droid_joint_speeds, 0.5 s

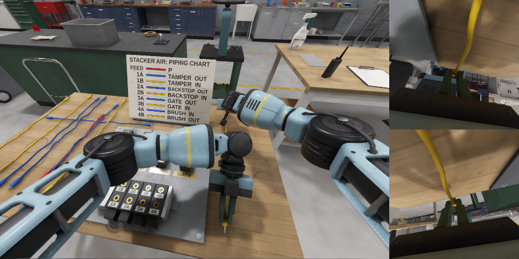R joints 108 13 -99 48 44 -48 -110, 799 -173 36, 73 -13 -67, 18 98 0, 12. L joints 99 -6 -92 75 118 -100 74, 295 -86 39, -73 14 -67, -19 -98 0, 12. Torso joints 396. Base. Head 0 46. Camera 199 0 492, 69 0 -72, 0 -100 0

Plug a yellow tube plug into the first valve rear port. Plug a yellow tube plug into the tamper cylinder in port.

[0.11, -0.04, 0.10, -0.15, 0.61, -0.46, -0.29, 1.00, 0.26, 0.13, -0.03, 0.58, -0.22, 0.05, -0.03, 1.00, 0.001, 0.000, 0.000, 0.000, 0.00, 0.00]
